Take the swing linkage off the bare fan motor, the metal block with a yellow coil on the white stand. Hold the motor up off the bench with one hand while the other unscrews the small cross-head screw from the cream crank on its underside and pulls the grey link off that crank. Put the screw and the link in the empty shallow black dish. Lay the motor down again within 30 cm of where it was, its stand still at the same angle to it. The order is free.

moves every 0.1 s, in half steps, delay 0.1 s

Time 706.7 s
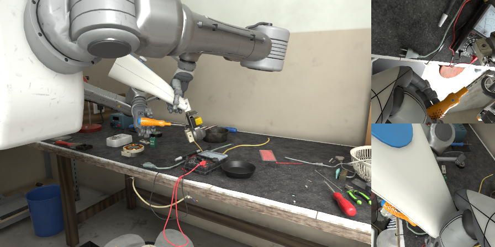C513 R489540493493589454471542586003t518543630i525565633m506559631r489566629e544491417 L468552492533484407503402518022t515470633i525434635m507431634r490432631e370512518

Rt491523490 L499496501501502501500t493462484
Rt491523490 L496496507504504501500t493462484
Rt491523490 L497496508504504501500t493462484
Rt491523489 L497496506t493462484
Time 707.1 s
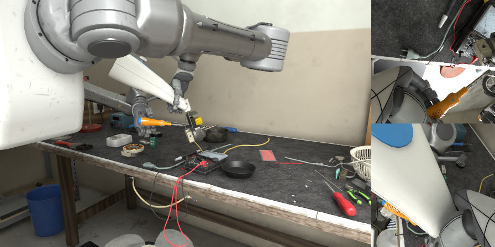C513 R489540493493589454471542586003t518543630i525565633m506559631r489566629e544491417 L467552493532485406504401517022t515470633i525434635m507431634r490432631e371511518

Rt491523489 L499498501501502501500t493462484
Rt491523490 L500500500t493462484
Rt491523490 L501500496t493462484
Rt491523490 L501500496t493462484
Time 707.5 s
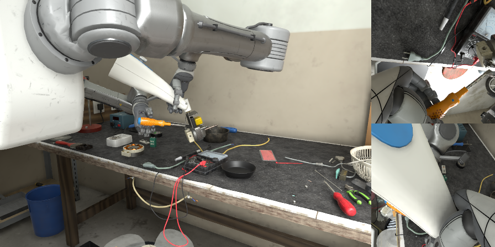C513 R489540493493589454471542586003t518543630i525565633m506558631r489566629e544491417 L467552494530487406505401516022t515470633i525434635m507431634r490432631e372510518

Rt491523489 Lt493462484
Rt491523489 Lt493462484
Rt491523490 Lt493462484
Rt491523490 Lt493462484
Rt491523490 Lt493462484
Rt491523489 L497498497t493462484
Rt491523489 L497500497t493462484
Rt491523490 Lt493462484
